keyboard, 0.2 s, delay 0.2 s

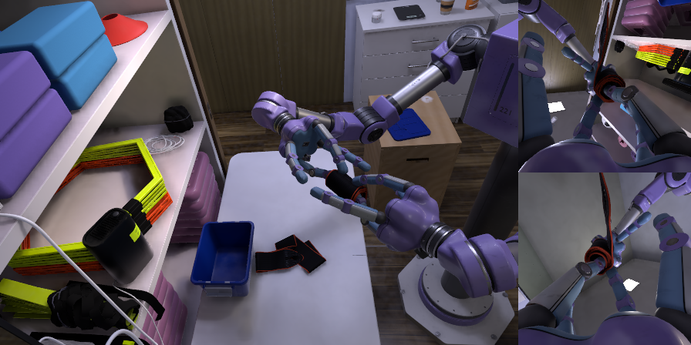R 93 575 569, 54 14 -83, 47 -87 16, 3, tips 0 -10 183, 116 0 177, 2 12 183, -115 0 177. L 131 578 511, -54 15 83, -34 86 -37, 4, tips 0 11 181, 130 0 170, 2 -12 182, -121 0 175. Camera 1140, -10 69 71, 99 15 0

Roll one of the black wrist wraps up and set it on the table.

R> a7 f1 s4 i12 e3 l18 x3 L> a6 f2 s5 i12 q3 l18 x4 index -2 0 1 ring 1 0 1
